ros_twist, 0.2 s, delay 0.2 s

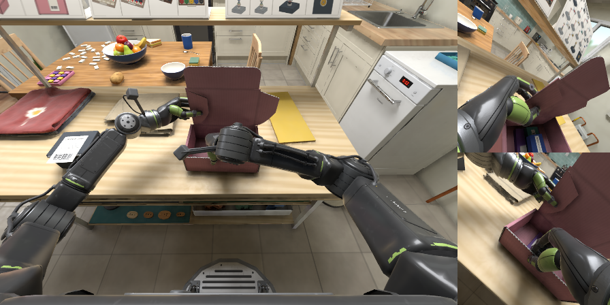R 432 51 865, 4 11 -99, 97 24 7, 0, tips 16 42 124, 20 55 126, 4 52 123, -12 48 121, -27 51 110. L 585 99 943, -2 -98 -17, -100 2 0, 2, tips 15 -36 122, 27 -52 123, 5 -54 123, -10 -41 58, -21 -40 54. Base. Head 0 50. Camera 98 2 1302, 64 0 -77, 0 -100 0

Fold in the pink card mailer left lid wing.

right_twist: {linear: {x: 0.000, y: 0.000, z: 0.000}, angular: {x: 0.00, y: 0.00, z: 0.00}}
right_gripper: {position: 0.002}
right_thumb: {thumb_x: 0.000, thumb_y: -0.048, thumb_z: 0.011}
right_index: {index_x: 0.000, index_y: 0.044, index_z: 0.007}
right_middle: {middle_x: 0.001, middle_y: 0.022, middle_z: 0.002}
right_ring: {ring_x: -0.002, ring_y: 0.026, ring_z: 0.001}
right_little: {little_x: 0.000, little_y: 0.020, little_z: 0.000}
left_twist: {linear: {x: 0.002, y: 0.000, z: -0.001}, angular: {x: 0.00, y: 0.00, z: 0.00}}
left_gripper: {position: 0.007}
left_thumb: {thumb_x: 0.000, thumb_y: 0.043, thumb_z: 0.006}
left_index: {index_x: 0.012, index_y: -0.028, index_z: 0.006}
left_middle: {middle_x: -0.002, middle_y: -0.032, middle_z: 0.007}
left_ring: {ring_x: 0.000, ring_y: 0.000, ring_z: 0.000}
left_little: {little_x: 0.000, little_y: 0.000, little_z: 0.000}
cmd_vel: {linear: {x: 0.000, y: 0.000}, angular: {z: 0.00}}
head: {pan: 0.00, tilt: 0.00}
